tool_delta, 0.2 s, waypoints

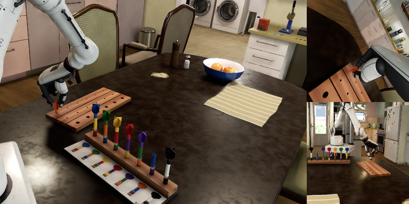R -336 594 1093, 3 97 25, -99 0 12, 0, tips 22 52 176, 25 77 178, 9 61 102, -14 57 91, -30 56 82. Camera 659, 5 45 89, 99 -11 0

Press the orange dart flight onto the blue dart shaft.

R500500500500500500500t503532487i504468485m500500494r500501494l501501495
